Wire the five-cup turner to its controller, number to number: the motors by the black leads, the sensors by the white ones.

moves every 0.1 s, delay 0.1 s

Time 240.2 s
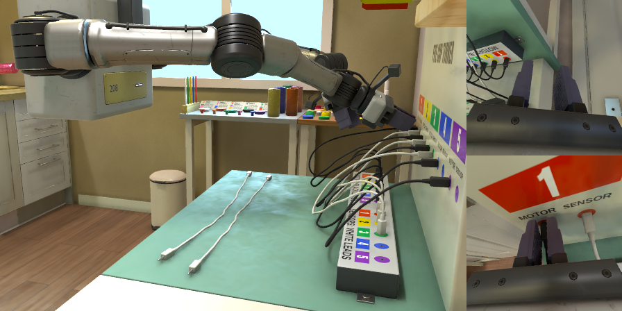C513 R606537509588544483472520406011e503493472 L582545552528589464578500562030e520490631

R501498499
hold
hold
hold
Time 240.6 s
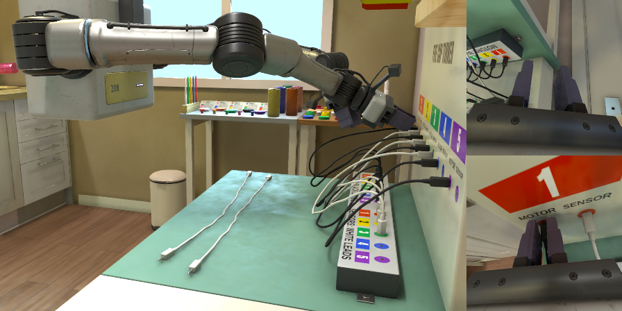C513 R606537509588545482471520406011e503493472 L583545552528589464578500562030e520490631

R501499499499500499510 L501500500
R501499499499500499509
hold
hold
hold
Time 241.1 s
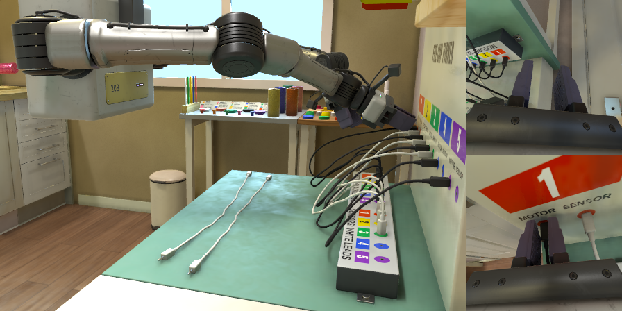C513 R607537509588544482471519406021e503493472 L583545552528589464578500562030e520490631

hold
R499499501 L499501501501500500500
R495495501 L496502505504502500500
R490489502 L493504511508504501500
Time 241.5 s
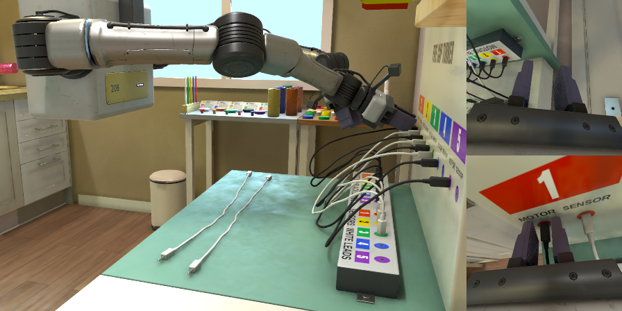C513 R606537509588544482471519406020e503492471 L583545552528589465578500562030e520490632

R481482503500501501500e498475486 L488507518513506502500
R474476502500503501510e496468483 L485508523516507503500
R469477495500508501500 L484506525517508503500
R468483487499514502500 L484505526517508503500
